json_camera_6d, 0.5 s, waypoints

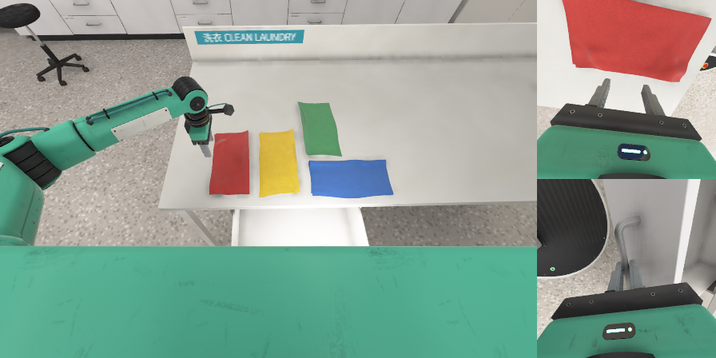R 107 393 682, 0 -3 100, -2 -100 -3, 12. L -203 -112 759, 0 50 87, 3 87 -50, 58. Base. Head 0 60. Camera 1493, 0 -50 -87
{"right": {"position": [0.107, 0.393, 0.682], "rotation": [-1.000, 0.024, 0.001, -0.024, -0.999, -0.034], "gripper": 0.012}, "left": {"position": [-0.203, -0.112, 0.759], "rotation": [1.000, -0.021, 0.015, 0.025, 0.867, -0.498], "gripper": 0.058}, "base": [0.000, 0.000, 0.000], "head": [0.001, 1.049]}

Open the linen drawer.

{"right": {"position": [0.107, 0.406, 0.675], "rotation": [-1.000, 0.021, -0.006, -0.021, -1.000, 0.012], "gripper": 0.000}, "left": {"position": [-0.203, -0.112, 0.759], "rotation": [1.000, -0.021, 0.015, 0.025, 0.867, -0.498], "gripper": 0.058}, "base": [0.000, 0.000, 0.000], "head": [0.001, 1.046]}
